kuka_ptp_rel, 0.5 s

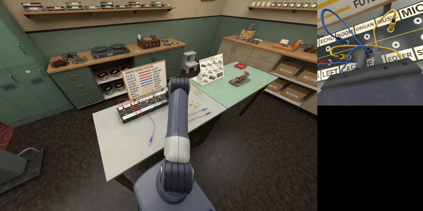R joints 37 66 59 50 30 -75, 666 -345 69, 64 0 -77, 0 -100 0, 22. Torso joints 584. Base. Head -31 45. Camera 11 110 762, 60 -37 -71, -52 -85 0

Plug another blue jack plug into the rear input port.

PTP_REL {A1 0.61, A2 -2.84, A3 2.64, A4 -0.05, A5 0.50, A6 -0.35}
GRIP(26.1)
